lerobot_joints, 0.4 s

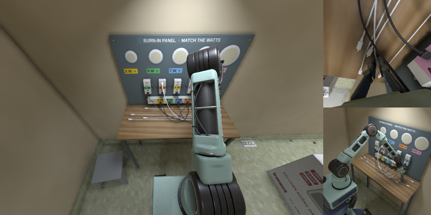R joints -3 50 -32 99 38 20 1, 574 -263 26, 24 -28 -93, 77 64 0, 11. Torso joints 306. Base. Camera 0 133 683, 69 -1 -72, -2 -100 0
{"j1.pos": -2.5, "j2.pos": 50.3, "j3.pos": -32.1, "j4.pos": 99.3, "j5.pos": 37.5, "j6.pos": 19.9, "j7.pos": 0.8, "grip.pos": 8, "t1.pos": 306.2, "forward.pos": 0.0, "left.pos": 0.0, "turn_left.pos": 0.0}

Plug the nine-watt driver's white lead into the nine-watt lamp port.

{"j1.pos": -2.0, "j2.pos": 48.4, "j3.pos": -32.5, "j4.pos": 100.0, "j5.pos": 36.7, "j6.pos": 20.8, "j7.pos": -0.2, "grip.pos": 0, "t1.pos": 306.3, "forward.pos": 0.2, "left.pos": 0.0, "turn_left.pos": 0.0}
